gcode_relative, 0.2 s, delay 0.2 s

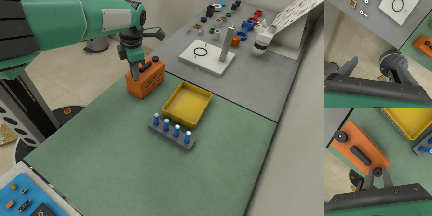R 499 16 110, -1 -1 -100, 53 -85 0, 24. L 479 403 305, 0 0 -100, 0 -100 0, 110. Camera 686 -494 582, -10 62 -78, 98 19 3

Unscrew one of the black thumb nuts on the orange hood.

T1 G91 G1 X0.0 Y0.0 Z0.0 A0.0 B0.2 C25.3 S21.2
T2 G91 G1 X0.1 Y-0.1 Z0.0
